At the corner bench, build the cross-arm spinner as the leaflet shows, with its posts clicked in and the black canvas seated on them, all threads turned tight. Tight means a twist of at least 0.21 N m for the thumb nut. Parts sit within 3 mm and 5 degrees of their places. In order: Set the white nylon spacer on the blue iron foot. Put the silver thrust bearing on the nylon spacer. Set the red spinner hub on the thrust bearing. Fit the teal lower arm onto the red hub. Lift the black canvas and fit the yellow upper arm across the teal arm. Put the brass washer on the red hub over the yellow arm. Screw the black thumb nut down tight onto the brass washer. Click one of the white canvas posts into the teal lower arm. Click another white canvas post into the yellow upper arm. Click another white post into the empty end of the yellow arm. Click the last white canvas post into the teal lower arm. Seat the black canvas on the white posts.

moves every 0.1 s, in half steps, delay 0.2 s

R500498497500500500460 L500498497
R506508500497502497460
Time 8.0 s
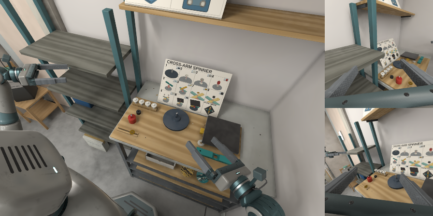C550 R546636320454517587583542536128e579700223 L389628409592521534537487408128e322686341

R514520506492506494465
R529542513483512491500
R545564523475516488500
R555582528468520484500
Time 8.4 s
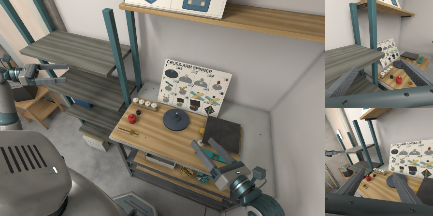C550 R548638321456520587585541533084e579700223 L389628409592521534537487408128e322686341

R563588531465522481500
R565592529464524480500
R565590529464526480500
R566592528464526480500
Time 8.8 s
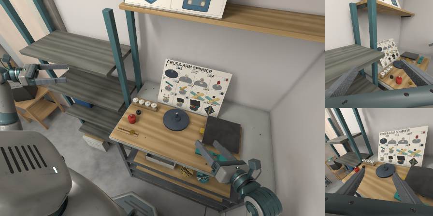C550 R556651326467538587591538517084e583696220 L389628409592521534537487408128e322686341

R566590528464526480500
R566590528464524480500
R566590525462524478500
R566588525462524478500e523478550
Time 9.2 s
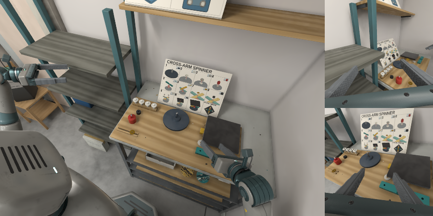C550 R566666331484558580596529498084e588689220 L389628409592521534537487408128e322686341

R565586524464526480500
R565586524464526480500
R565586524464524480500
R556574521466522482500
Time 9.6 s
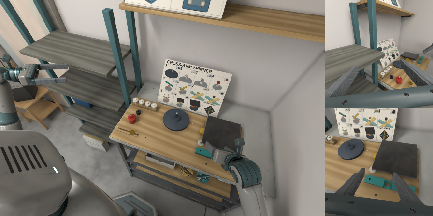C550 R577680336501574567597516480084e592685226 L389628409592521534537487408128e322686341

R546560516473518487500
R531538509482512490500
R517520503
hold
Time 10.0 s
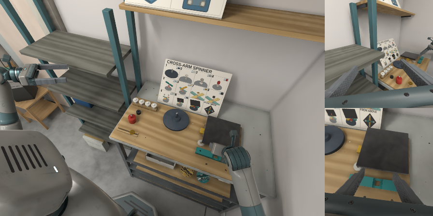C550 R586692339516584552594503467084e593684236 L389628409592521534537487408128e322686341

hold
hold
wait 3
R499498496
hold
